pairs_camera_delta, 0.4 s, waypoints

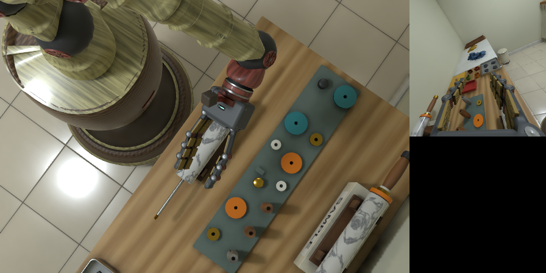R -15 72 1069, -42 87 27, -73 -50 47, 65. Base. Camera 1352, -1 -9 -100

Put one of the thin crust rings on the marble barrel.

position x=+60 y=-4 z=+21 rotation rx=+2.9 ry=+22.6 rz=+12.8 grip=+1
